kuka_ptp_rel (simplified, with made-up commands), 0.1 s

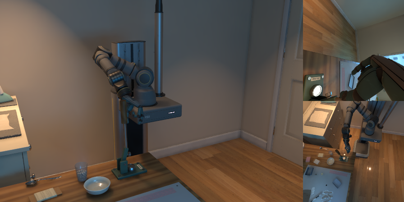R joints -63 -61 -92 119 -46 30 -62, 423 -238 202, 32 -29 -90, 77 64 7, 29, tips 12 11 104, 13 68 105, 5 37 62. Torso joints 535. Camera 1476 -709 636, -85 45 -28, 47 88 0

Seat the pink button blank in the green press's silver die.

PTP_REL {A1 -1.31, A2 -2.99, A3 -0.78, A4 -3.12, A5 1.46, A6 3.65, A7 -6.52}
GRIP(28.4)
